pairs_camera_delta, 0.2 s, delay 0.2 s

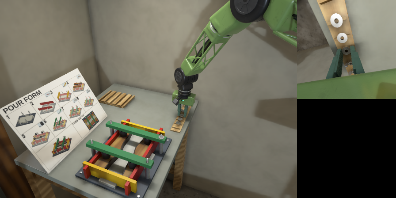R 182 92 1111, 0 86 51, -91 -21 35, 22. Base. Camera 663, 0 -86 -51

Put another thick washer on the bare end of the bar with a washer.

position x=-37 y=-31 z=-39 rotation rx=+0.1 ry=+0.0 rz=+0.1 grip=-22 | base forward=+0 left=+0 turn_left=+0.0
